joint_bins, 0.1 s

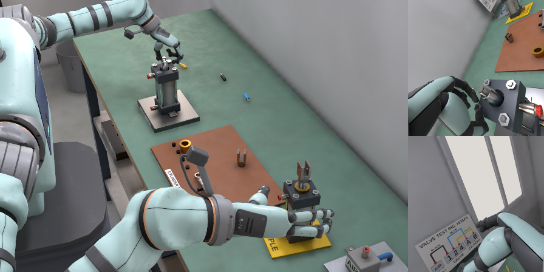R joints -26 77 43 129 70 -52 124, 410 -418 491, 72 57 -39, 63 -77 4, 81, tips 13 -10 103, 18 89 104, 3 90 105. L joints 3 60 8 78 104 -76 -22, 407 541 164, 0 0 -100, -91 42 0, 9, tips 13 -24 90, 17 -53 92, 6 -37 61. Torso joints 426. Base. Camera 161 -938 1066, 18 76 -62, 97 -25 -3

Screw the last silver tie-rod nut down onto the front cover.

128 128 128 128 128 128 128 255 128 128 128 128 128 128 128 128 128 128 128 128 128 128 128 128 8 128 125 128 129 132 128 128 128 128 128 128 128 128
